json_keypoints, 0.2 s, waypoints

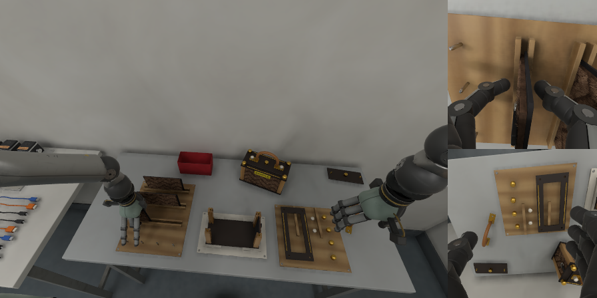R 393 -346 270, 1 1 -100, 0 100 1, 108, tips 0 -64 145, 23 62 147, 0 62 147, -23 62 147. L 438 363 44, 0 0 -100, 100 0 0, 28, tips 0 23 145, 23 -103 129, 0 -22 146, -23 -101 130. Base. Camera 133 7 829, 66 6 -75, 9 -100 0
{"right": {"points": [391.7, -347.0, 389.6, 392.6, -410.2, 269.3, 392.6, -282.5, 270.0], "thumb": [0.0, -63.7, 144.7], "index": [23.0, 61.7, 146.6], "middle": [0.0, 61.7, 146.6], "ring": [-23.0, 61.7, 146.6]}, "left": {"points": [438.3, 363.6, 164.1, 462.1, 363.5, 44.1, 414.6, 363.3, 44.1], "thumb": [0.0, 23.3, 145.0], "index": [23.0, -102.5, 129.3], "middle": [0.0, -22.0, 146.1], "ring": [-23.0, -101.3, 130.4]}, "base": [0.0, 0.0, 0.000]}

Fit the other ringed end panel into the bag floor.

{"right": {"points": [392.1, -347.0, 389.3, 393.0, -410.4, 269.0, 392.9, -282.3, 269.7], "thumb": [0.0, -63.8, 144.6], "index": [23.0, 62.1, 146.5], "middle": [0.0, 62.1, 146.5], "ring": [-23.0, 62.1, 146.5]}, "left": {"points": [438.2, 363.7, 164.3, 458.4, 363.7, 44.3, 418.1, 363.5, 44.3], "thumb": [0.0, 18.3, 145.0], "index": [23.0, -102.0, 129.4], "middle": [0.0, -18.0, 147.1], "ring": [-23.0, -102.8, 129.4]}, "base": [0.0, -0.1, 0.000]}
